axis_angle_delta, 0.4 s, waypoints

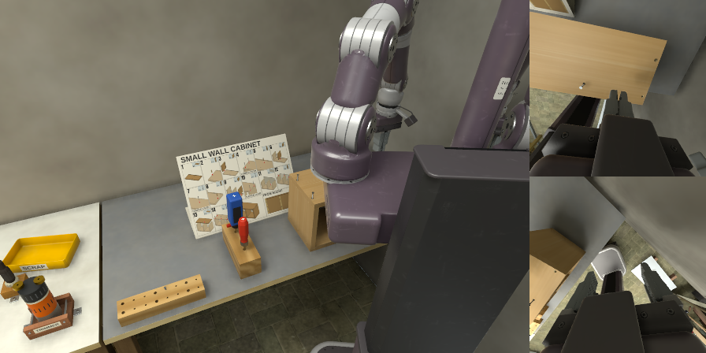R 381 -275 1121, -1 0 -100, -20 -98 0, 80. L 401 14 1111, 0 1 -100, 45 -89 -1, 6. Base. Camera -573 293 1659, 82 8 -57, 9 -100 -2

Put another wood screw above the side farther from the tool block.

right position: 0.0 0.0 -0.1; rotation: -0.67 -0.74 -0.01 0.1
left position: 0.7 -7.5 -2.0; rotation: -0.87 -0.49 -0.03 0.3; gripper: 0.0
base: 0.0 0.0 -0.1
